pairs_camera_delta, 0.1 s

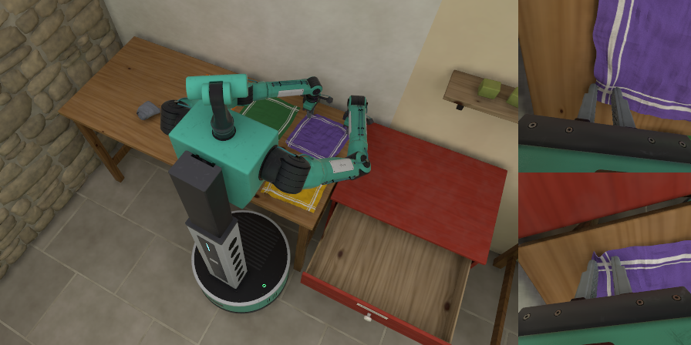R 466 -218 1955, 3 52 85, -52 74 -43, 20. L 274 -312 2020, 4 52 85, -53 74 -43, 20. Base. Camera 2385, -4 -52 -85

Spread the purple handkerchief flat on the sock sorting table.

R: position x=-1 y=+3 z=+1 rotation rx=-0.1 ry=-0.1 rz=+0.0 grip=-3 | L: position x=-2 y=+3 z=+1 grip=-2 | base forward=+0 left=+0 turn_left=+0.0
